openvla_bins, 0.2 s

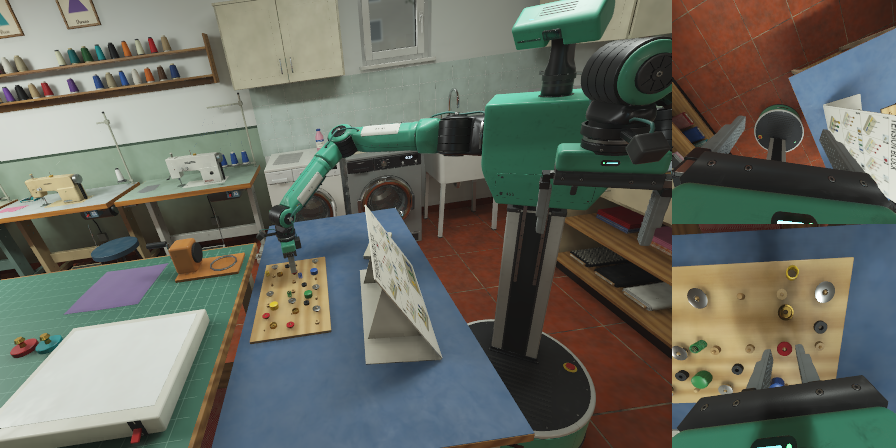R -161 159 1202, 12 89 44, -20 -41 89, 34. L 370 8 468, 13 89 44, -86 -12 50, 110. Base. Camera 1511, -12 -89 -44

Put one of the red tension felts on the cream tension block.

129 135 132 129 133 130 78 128 128 128 128 128 128 255 128 128 128
